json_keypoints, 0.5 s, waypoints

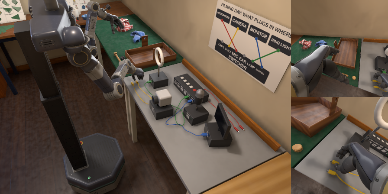R 484 102 48, -2 24 -97, 100 8 0, 22, tips 15 28 124, 24 65 125, 6 65 126, -10 40 66, -21 39 60. L 441 332 361, 24 -35 -91, -82 -57 0, 96, tips 15 12 123, 21 -106 124, 4 -106 125, -13 -107 122, -28 -104 102. Base. Camera 23 -1111 1011, 30 68 -67, 91 -41 -1
{"right": {"points": [486.9, 73.8, 164.7, 463.2, 100.8, 48.3, 505.4, 104.1, 48.2], "thumb": [15.1, 28.0, 124.2], "index": [24.1, 65.4, 125.3], "middle": [6.2, 65.4, 125.6], "ring": [-9.8, 39.8, 65.7], "little": [-20.8, 39.2, 59.8]}, "left": {"points": [412.1, 373.0, 469.4, 393.8, 298.4, 360.5, 489.0, 364.6, 360.8], "thumb": [15.0, 12.0, 123.1], "index": [21.1, -105.7, 124.2], "middle": [4.0, -106.2, 125.3], "ring": [-12.5, -106.9, 121.5], "little": [-28.1, -104.4, 102.2]}, "base": [0.0, 0.0, 0.000]}

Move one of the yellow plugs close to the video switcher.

{"right": {"points": [485.4, 74.9, 134.5, 461.2, 102.3, 18.3, 503.5, 106.8, 18.3], "thumb": [15.4, 27.6, 124.4], "index": [23.5, 65.0, 125.7], "ring": [-9.9, 40.3, 65.5], "little": [-20.4, 39.2, 60.0]}, "left": {"points": [412.0, 373.0, 469.4, 393.7, 298.4, 360.4, 488.9, 364.7, 360.9]}}
